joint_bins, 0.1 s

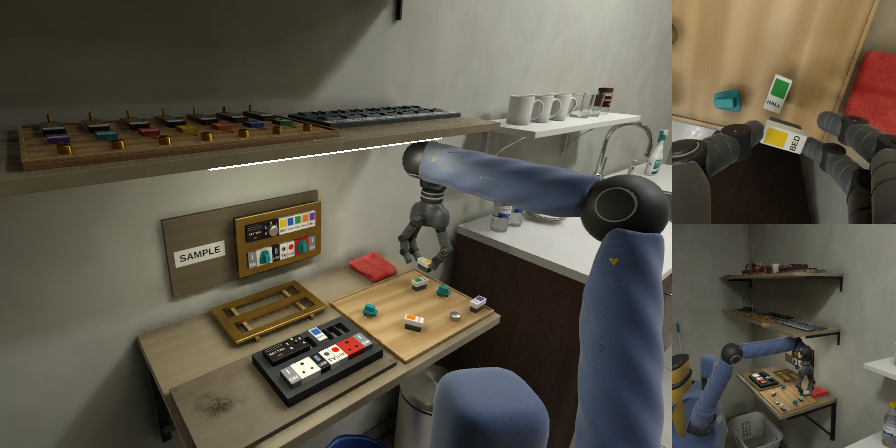R joints 157 13 -146 82 -79 66 93, 747 -202 87, 0 0 -100, 79 61 0, 44, tips 0 -31 177, 15 42 178, -15 29 179. Torso joints 186. Base. Camera -209 233 602, 91 -17 -38, -17 -98 2

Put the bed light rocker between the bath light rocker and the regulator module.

131 127 131 134 135 130 112 48 128 128 128 128 128 128 128 128 128 128 128 128 128
